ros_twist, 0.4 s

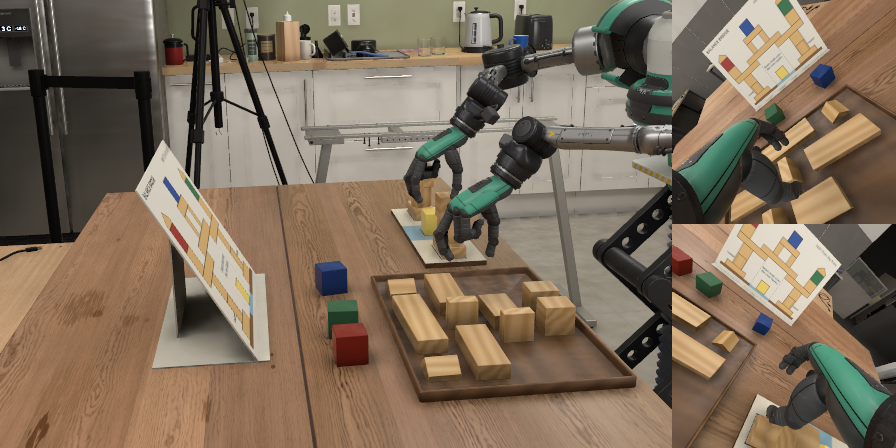R 503 -80 161, 0 0 -100, 100 -3 0, 56, tips 15 11 124, 24 82 126, 6 82 126, -10 40 66, -21 39 59. L 503 180 127, 0 0 -100, -100 3 0, 56, tips 15 -11 125, 23 -82 125, 6 -82 125, -10 -40 66, -21 -39 59. Base. Camera 872 1543 580, -10 -96 -28, -99 11 -2

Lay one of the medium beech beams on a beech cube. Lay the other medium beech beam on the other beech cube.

right_twist: {linear: {x: 0.027, y: 0.213, z: -0.085}, angular: {x: 0.00, y: 0.01, z: -0.01}}
right_gripper: {position: 0.056}
right_thumb: {thumb_x: 0.000, thumb_y: 0.000, thumb_z: 0.000}
right_index: {index_x: 0.000, index_y: 0.000, index_z: 0.000}
right_middle: {middle_x: 0.000, middle_y: 0.000, middle_z: 0.000}
right_ring: {ring_x: 0.000, ring_y: 0.000, ring_z: 0.000}
right_little: {little_x: 0.000, little_y: 0.000, little_z: 0.000}
left_twist: {linear: {x: 0.029, y: 0.206, z: -0.043}, angular: {x: 0.00, y: 0.00, z: 0.00}}
left_gripper: {position: 0.057}
left_thumb: {thumb_x: 0.000, thumb_y: 0.000, thumb_z: 0.000}
left_index: {index_x: 0.000, index_y: 0.000, index_z: 0.000}
left_middle: {middle_x: 0.000, middle_y: 0.000, middle_z: 0.000}
left_ring: {ring_x: 0.000, ring_y: 0.000, ring_z: 0.000}
left_little: {little_x: 0.000, little_y: 0.000, little_z: 0.000}
cmd_vel: {linear: {x: 0.000, y: 0.000}, angular: {z: 0.000}}
